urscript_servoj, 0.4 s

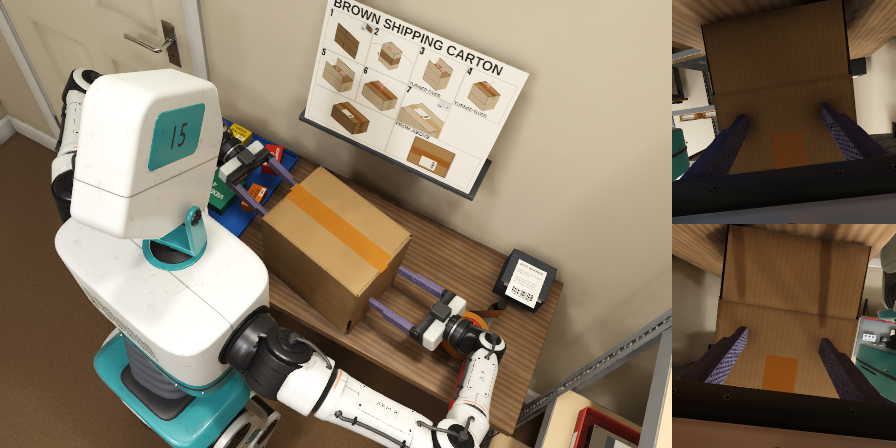R joints 50 75 -77 83 -15 73 66, 410 -261 151, 5 97 -24, -100 5 0, 100. L joints 82 55 -117 95 2 47 59, 423 71 150, -4 -97 -24, 100 -5 0, 100. Torso joints 387. Base. Camera -166 -428 1293, 46 27 -84, 62 -78 9
servoj([0.8793, 1.3024, -1.3520, 1.4528, -0.2593, 1.2772, 1.1458]) # right
rq_move(56) # right
servoj([1.4362, 0.9532, -2.0380, 1.6660, 0.0389, 0.8280, 1.0247]) # left
rq_move(55) # left
set_torso([0.387])
set_base([0.000, 0.000, 0.0000])

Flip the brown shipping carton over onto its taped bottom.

servoj([0.8814, 1.3048, -1.3453, 1.5034, -0.2641, 1.2338, 1.1577]) # right
servoj([1.4407, 0.9379, -2.0273, 1.6934, 0.0397, 0.7856, 1.0305]) # left
set_base([0.000, 0.000, 0.0003])
